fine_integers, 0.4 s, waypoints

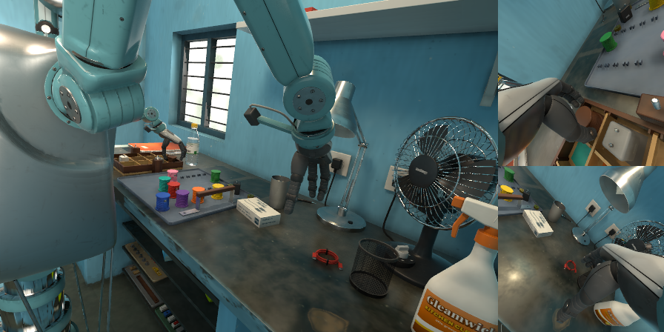R 303 -501 205, 0 0 -100, 100 0 0, 96, tips 15 -12 123, 21 106 124, 4 106 125. L 623 311 55, 5 -1 -100, -79 61 -5, 57, tips 14 -12 124, 21 -84 125, 4 -85 125. Base. Camera -135 -672 376, 79 56 -25, 60 -79 13
30257,-50075,20540,-22202,-22214,6,9600,1505,-1193,12311,2121,10563,12425,405,10616,12531,62343,31081,5454,-13634,27791,-481,5681,1396,-1249,12422,2141,-8397,12524,431,-8464,12492,0,0,0

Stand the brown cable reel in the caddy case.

30197,-50030,20583,-22207,-22219,4,9600,1501,-1189,12311,2123,10560,12426,403,10614,12531,59636,27978,8760,-14561,27461,-352,6465,1531,-646,12444,2137,-8420,12524,451,-8512,12501,-8,20,1
